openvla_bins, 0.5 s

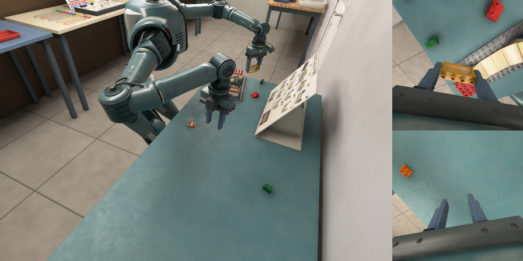R 64 -28 766, -5 75 66, 77 45 -45, 39. L 319 -352 1234, -5 75 66, -90 26 -36, 63. Base. Camera 632, 5 -75 -66

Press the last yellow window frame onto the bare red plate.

128 128 128 128 128 128 90 98 107 146 124 183 175 128 128 128 128
